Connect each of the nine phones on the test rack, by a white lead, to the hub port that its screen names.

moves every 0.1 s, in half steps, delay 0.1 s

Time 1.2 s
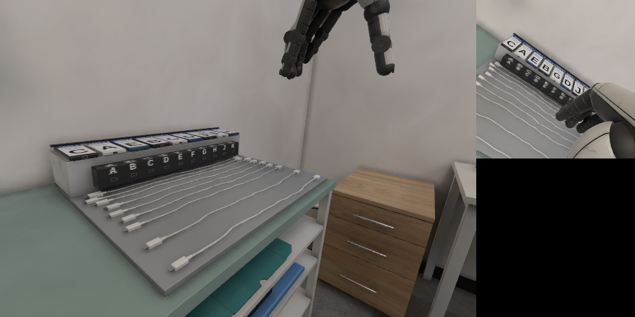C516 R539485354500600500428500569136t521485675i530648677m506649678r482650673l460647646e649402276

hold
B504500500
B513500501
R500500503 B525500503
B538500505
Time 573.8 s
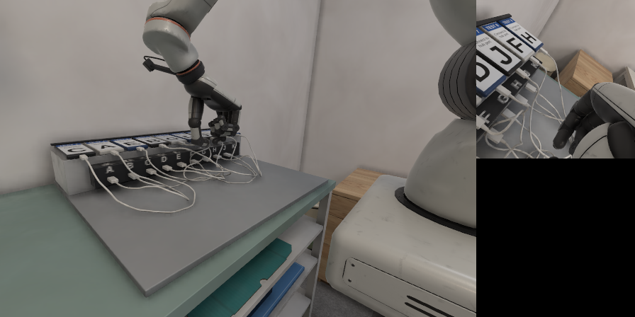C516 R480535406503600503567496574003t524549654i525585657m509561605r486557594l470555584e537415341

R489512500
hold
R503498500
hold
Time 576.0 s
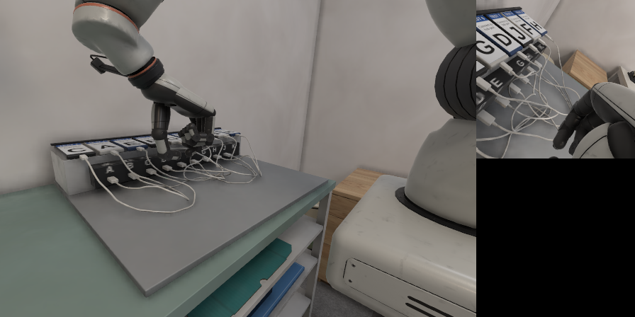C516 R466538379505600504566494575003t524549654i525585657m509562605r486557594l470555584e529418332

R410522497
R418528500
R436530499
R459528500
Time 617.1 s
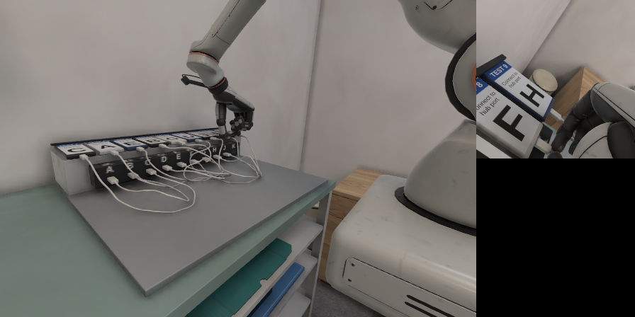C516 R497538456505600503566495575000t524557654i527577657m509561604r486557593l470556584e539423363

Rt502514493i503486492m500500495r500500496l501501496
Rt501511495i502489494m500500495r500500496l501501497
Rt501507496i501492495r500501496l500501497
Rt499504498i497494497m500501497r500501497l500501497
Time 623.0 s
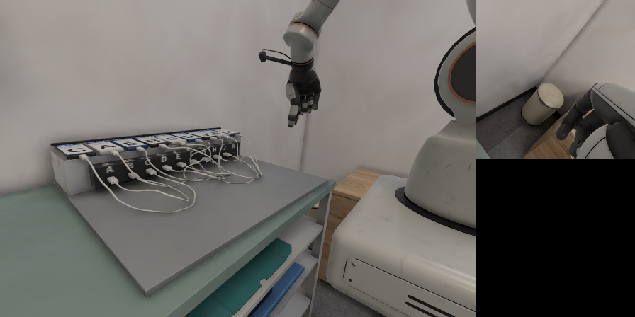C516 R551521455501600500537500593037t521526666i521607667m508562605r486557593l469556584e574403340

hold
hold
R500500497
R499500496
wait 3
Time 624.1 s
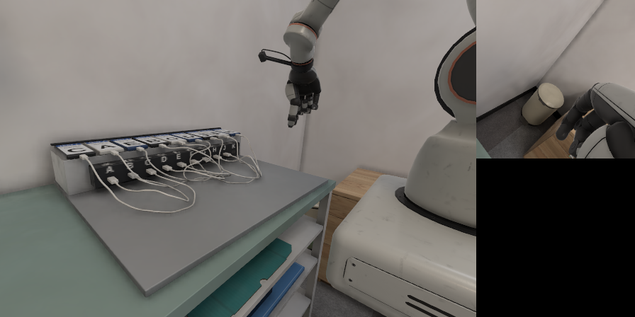C516 R551521455501600500537500593037t521526666i521607667m508562605r486557593l469556584e574403340

hold
hold
hold
hold
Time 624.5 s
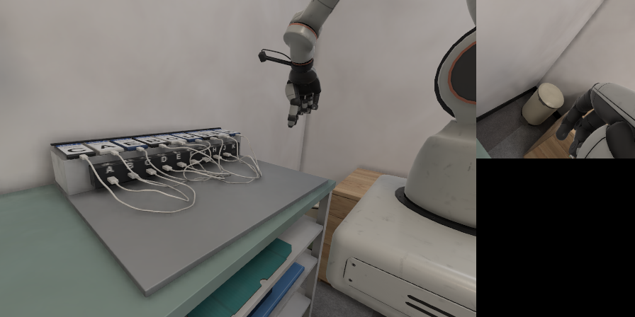C516 R551521455501600500537500593037t521526666i521607667m508562605r486557593l469556584e574403340

done
